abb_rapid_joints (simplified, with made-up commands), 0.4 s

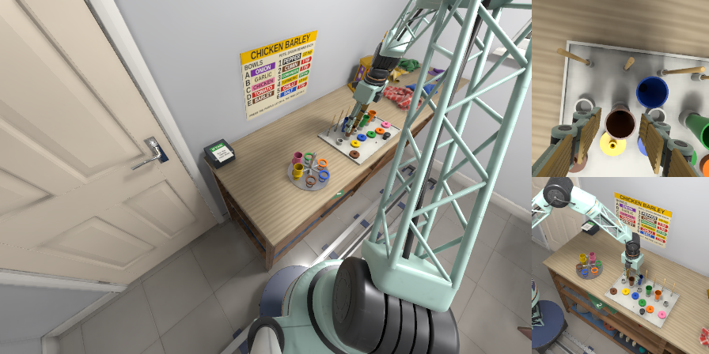R joints 23 47 91 0 42 -57, 821 -328 102, 0 0 -100, 57 -82 0, 60. Torso joints 166. Base. Camera 52 205 736, 58 -4 -81, -7 -100 0
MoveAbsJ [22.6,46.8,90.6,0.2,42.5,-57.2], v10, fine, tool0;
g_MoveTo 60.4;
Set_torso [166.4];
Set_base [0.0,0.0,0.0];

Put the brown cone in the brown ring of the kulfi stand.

MoveAbsJ [22.6,46.9,90.5,0.2,42.6,-57.2], v10, fine, tool0;
g_MoveTo 38.5;
Set_base [0.0,-0.2,0.0];
